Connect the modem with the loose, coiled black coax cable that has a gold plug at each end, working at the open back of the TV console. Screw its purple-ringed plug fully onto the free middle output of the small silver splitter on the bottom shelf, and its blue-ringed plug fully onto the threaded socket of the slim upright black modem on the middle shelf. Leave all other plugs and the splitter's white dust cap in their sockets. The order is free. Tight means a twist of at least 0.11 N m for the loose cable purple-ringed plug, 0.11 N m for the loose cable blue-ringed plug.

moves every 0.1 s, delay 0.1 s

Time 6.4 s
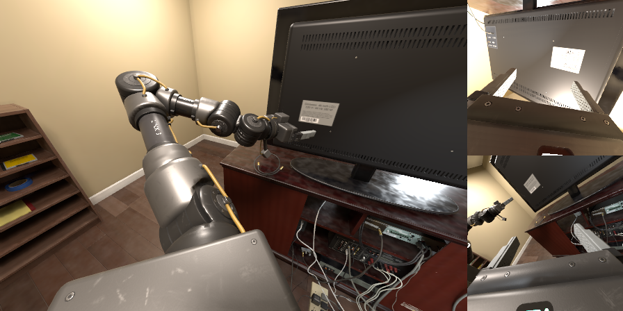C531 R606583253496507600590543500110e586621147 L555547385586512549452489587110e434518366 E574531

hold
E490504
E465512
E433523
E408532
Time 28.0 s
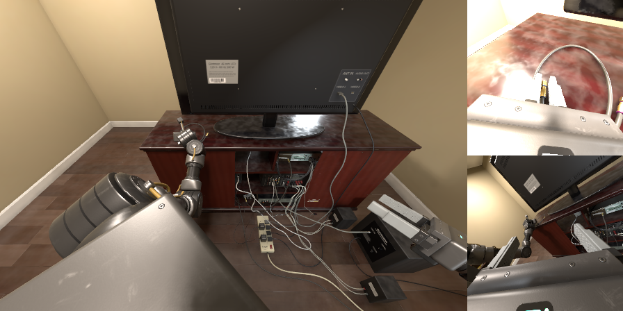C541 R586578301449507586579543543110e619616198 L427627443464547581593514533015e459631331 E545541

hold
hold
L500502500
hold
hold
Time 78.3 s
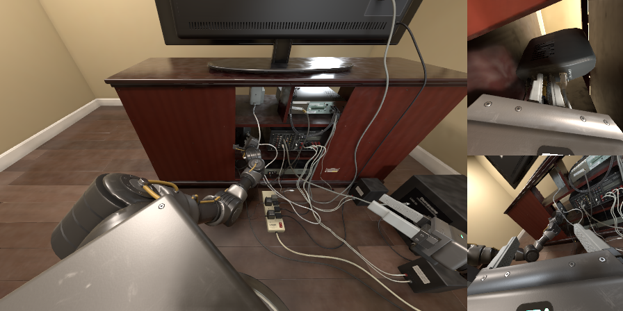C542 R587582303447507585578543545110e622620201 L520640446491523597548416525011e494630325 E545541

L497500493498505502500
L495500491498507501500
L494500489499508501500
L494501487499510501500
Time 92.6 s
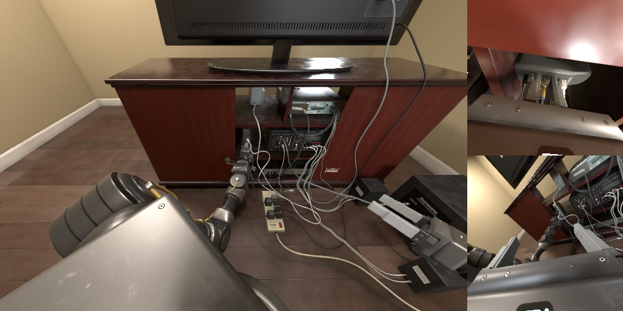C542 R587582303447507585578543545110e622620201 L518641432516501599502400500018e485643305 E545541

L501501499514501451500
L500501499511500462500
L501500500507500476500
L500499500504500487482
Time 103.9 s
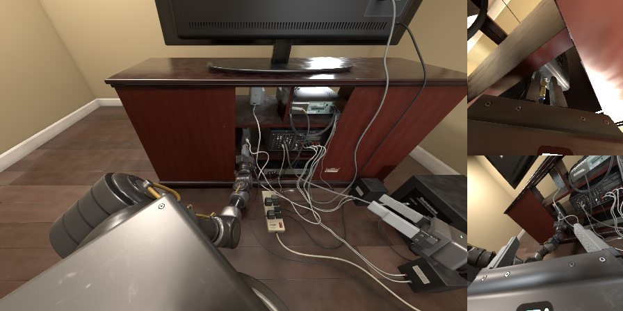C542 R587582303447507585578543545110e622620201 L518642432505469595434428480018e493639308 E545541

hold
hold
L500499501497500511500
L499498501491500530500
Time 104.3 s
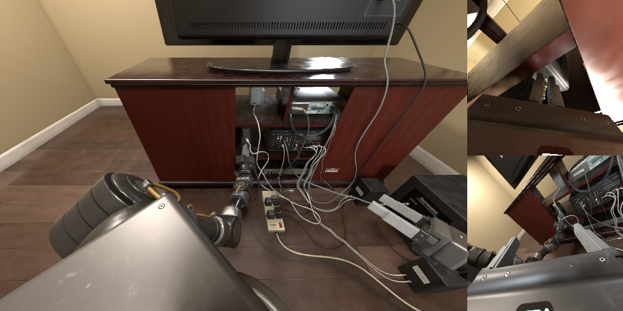C542 R587582303447507585578543545110e622620201 L518642432505469595434428480011e494638308 E545541

L498497500487499547500
L498496499485500554500
L499496499486500551500e478507501
L500497499489500543500
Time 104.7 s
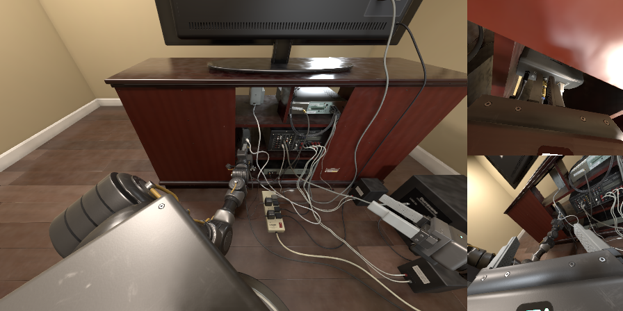C542 R587582303447507585578543545110e622620201 L517641432516495599487401497011e486642304 E545541

L501498499492500531500
L501498500496500518500
L500500500498500509510
L500500500500501503507
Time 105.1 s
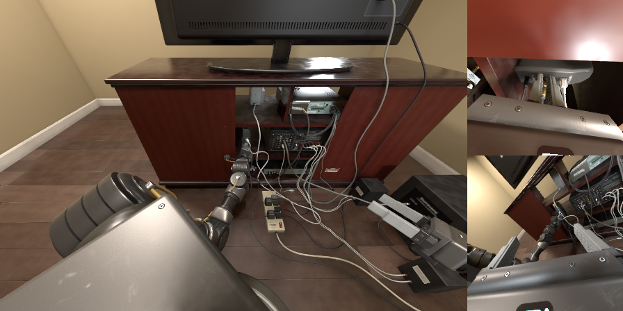C542 R587582303447507585578543545110e622620201 L517640432514512598525403508011e483643306 E545541

hold
hold
L500500500503500489500
L500502501509499470500
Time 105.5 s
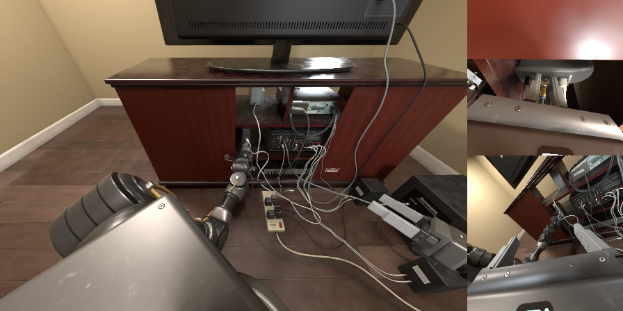C542 R587582303447507585578543545110e622620201 L518640432515511598526404507018e482643306 E545541

L500503500513500453500
L501504500516500445500
L500502499515500448500
L501502499513500457500
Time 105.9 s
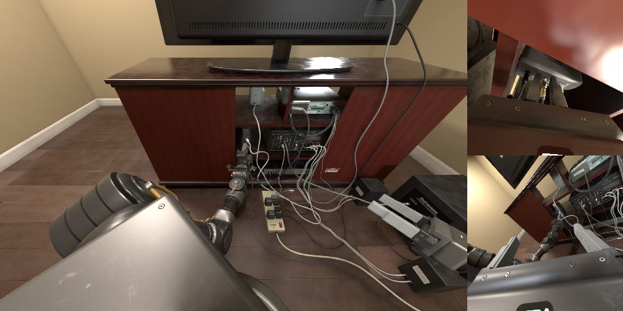C542 R587582303447507585578543545110e622620201 L518642432513484598466407490018e486642304 E545541

L501501499509500469500
L501500500506500481500
L500499500503500491482
hold
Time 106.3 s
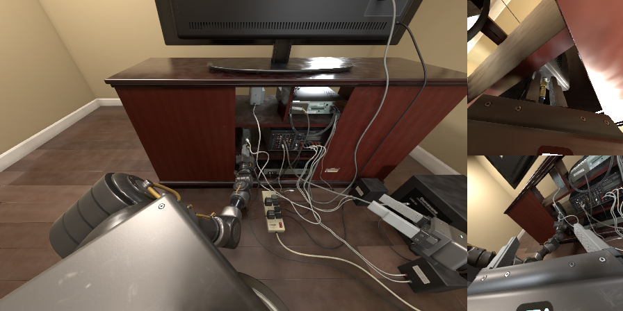C542 R587582303447507585578543545110e622620201 L518642432504469595434428480018e494639308 E545541

hold
hold
hold
hold
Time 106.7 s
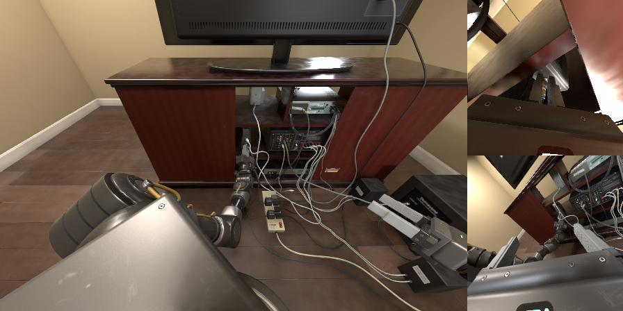C542 R587582303447507585578543545110e622620201 L518642432504469595433428479011e494638308 E545541

L500499501497500511500
L499498501491500530500
L498497500487500547500
L498496499485500554500
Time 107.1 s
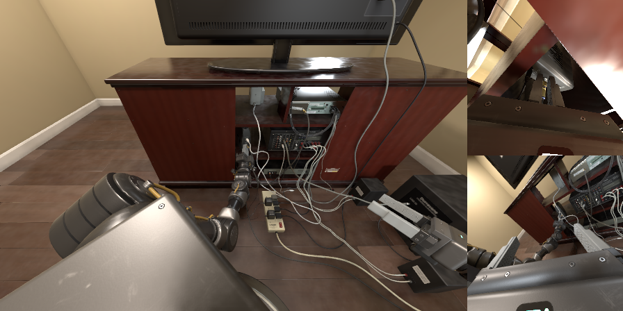C542 R587582303447507585578543545110e622620201 L518642432510479597453413486011e491640306 E545541

L499496499486500551500e477506501
L500497499489500543500
L501497499492500531500
L501498500496500518500
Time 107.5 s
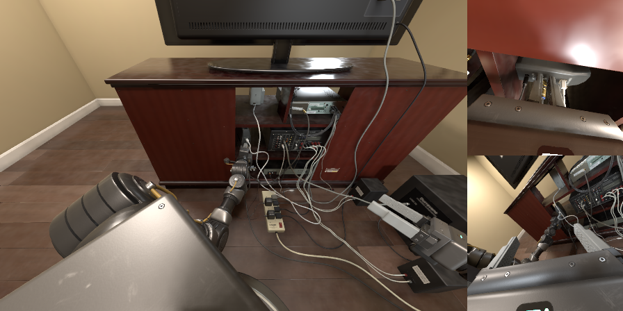C542 R587582303447507585578543545110e622620201 L517641432515507599515401505011e483643305 E545541

L501500500498500508510
L500500500500500503507
hold
hold
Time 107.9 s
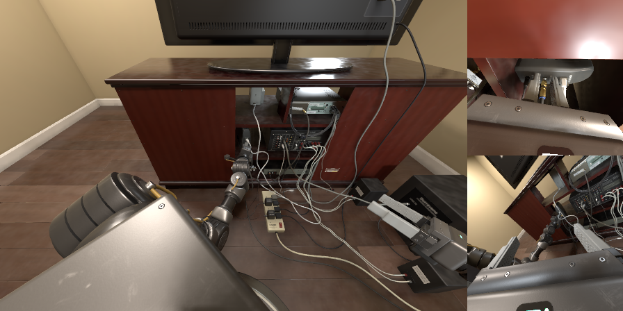C542 R587582303447507585578543545110e622620201 L518640432514512598526404508021e483643306 E545541

L500501501503500489500
L500502501509500470500
L500503500513500453500
L500503499515501445500
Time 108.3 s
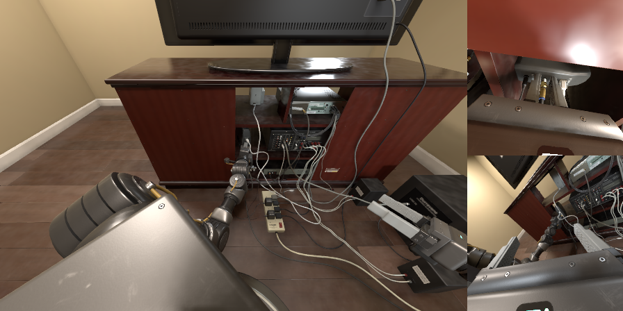C542 R587582303447507585578543545110e622620201 L517641432515501599502400500018e483643305 E545541

L500502499515501448500
L501502500513500457500
L501501500509500469500
L501500500506500482500
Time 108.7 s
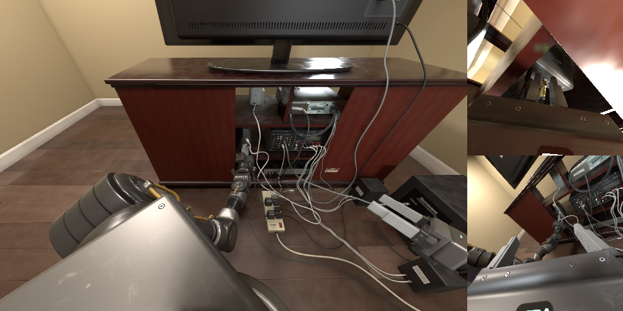C542 R587582303447507585578543545110e622620201 L518642432508473596442420482018e491640306 E545541

L500500500503500492482
hold
L500499500500500499500
hold
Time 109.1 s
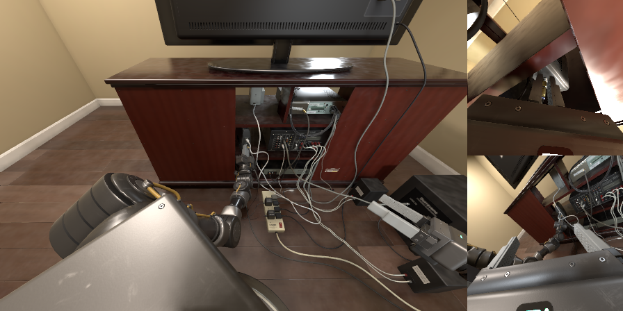C542 R587582303447507585578543545110e622620201 L518642432505469595433428480011e494638308 E545541

L499499500497500511500
L499498500491499530500
L498497500487499547500
L499496500485500554500
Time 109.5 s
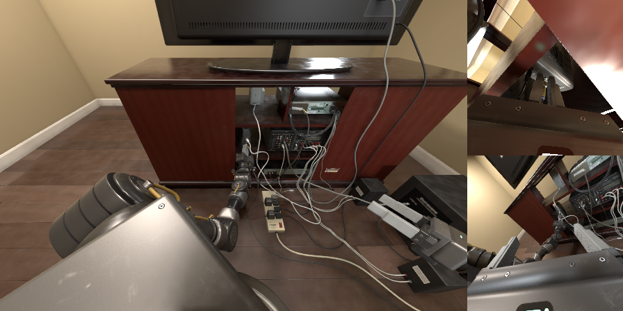C542 R587582303447507585578543545110e622620201 L518642432510479597453413486011e491640306 E545541

L499496499486501551500
L500497499489500544500e485503506
L500498499493500531500
L500498500496500518500
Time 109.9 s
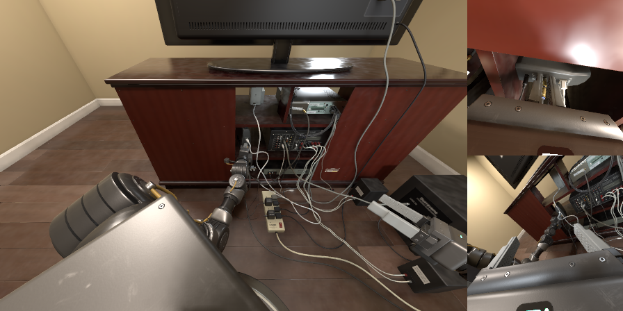C542 R587582303447507585578543545110e622620201 L517641432516505599509401503011e483643305 E545541

L500499500498500508500
hold
hold
hold
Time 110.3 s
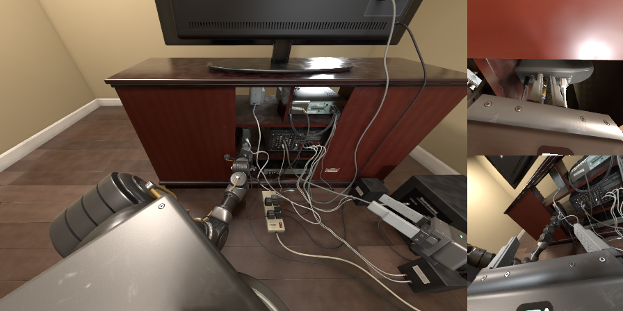C542 R587582303447507585578543545110e622620201 L517640432514512598526404508011e482643306 E545541

hold
hold
L500500500500500500510
L500500500500500500507
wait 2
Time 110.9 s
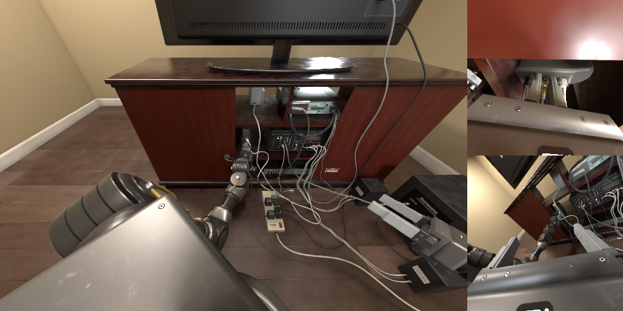C542 R587582303447507585578543545110e622620201 L517640432514512598526404508019e482643306 E545541

L500501500504500489500
L500502500509500470500
L500504500513500454500
L501503500516501445500
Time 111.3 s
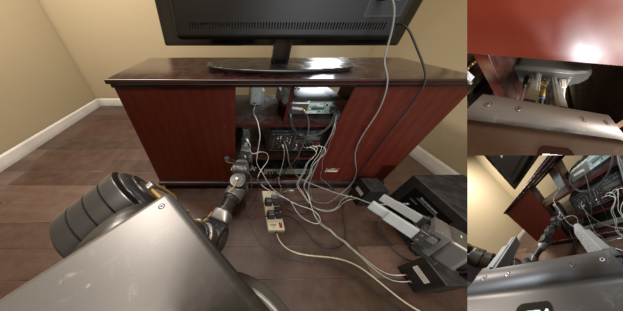C542 R587582303447507585578543545110e622620201 L517641432515504599510401503018e483643305 E545541

L501502500515501449500
L501502499513501456500
L500500500509500469500
L501500500505500481500
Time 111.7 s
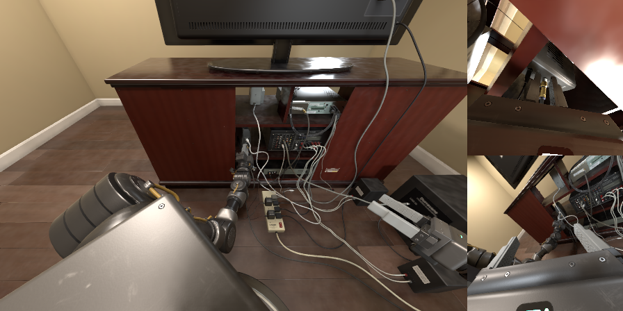C542 R587582303447507585578543545110e622620201 L518642432509475596447417484018e490640306 E545541

L500499500502499492482
hold
hold
L500500500500500500500
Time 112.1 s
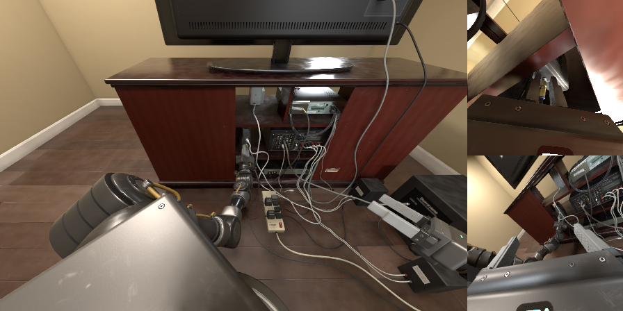C542 R587582303447507585578543545110e622620201 L518642432504469595433428480013e494638308 E545541

hold
hold
L500499501497500511500
L499498501492500530500
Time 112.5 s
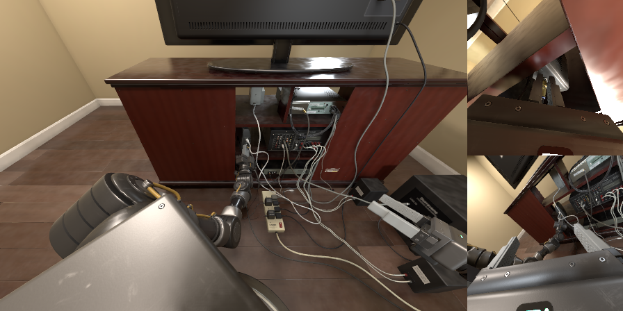C542 R587582303447507585578543545110e622620201 L518642432504469595433428480011e494638308 E545541

L498497500487500547500
L498496499485500554500
L499497499486500551500
L500497499489500543500e486502506
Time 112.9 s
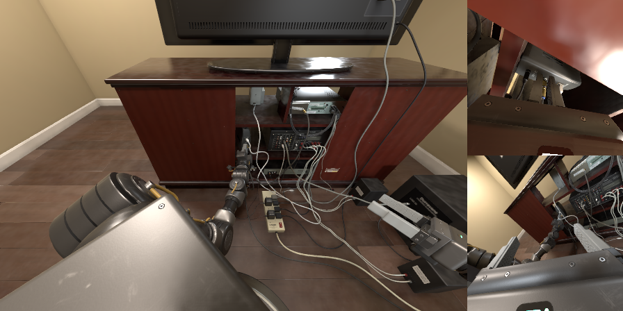C542 R587582303447507585578543545110e622620201 L517641432515491598479402494011e486643304 E545541

L500497499492500531500
L500498500496500518500
L501500500499500508510
L500500500500500503507
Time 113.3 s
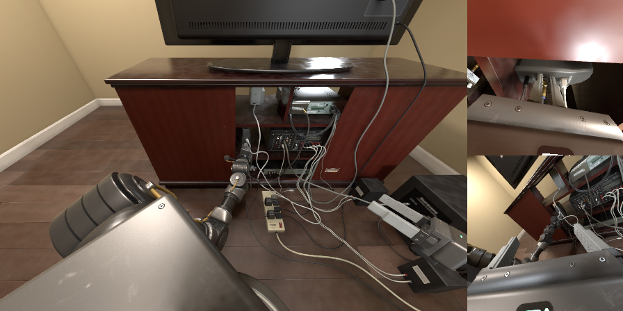C542 R587582303447507585578543545110e622620201 L517640432514511598524403508011e482643306 E545541

hold
hold
L500501501503500489500
L500502501509500470500
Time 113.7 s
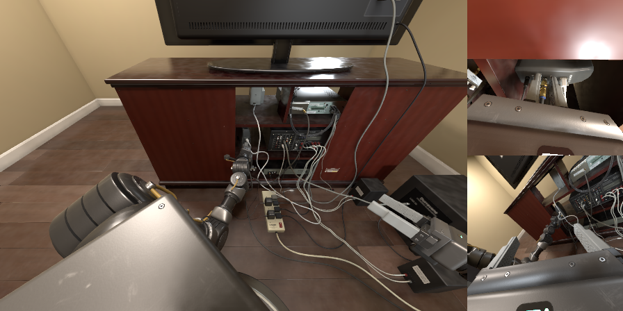C542 R587582303447507585578543545110e622620201 L517640432514512598526404508018e482643306 E545541

L500503500513500453500
L501503499516501445500
L501502500515501448500
L501502499513501456500
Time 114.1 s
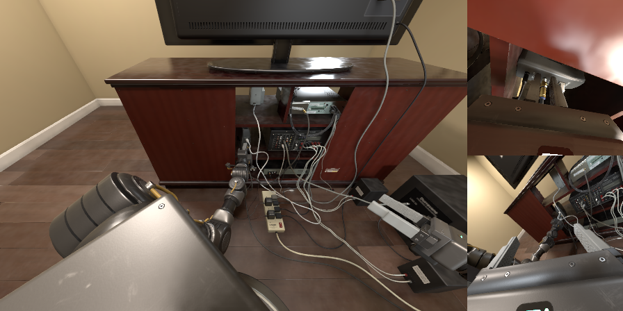C542 R587582303447507585578543545110e622620201 L517641432514488598475404492018e486642304 E545541

L501501499509500469500
L501500499505500482500
L500499501503500492482
L500500501501500497500
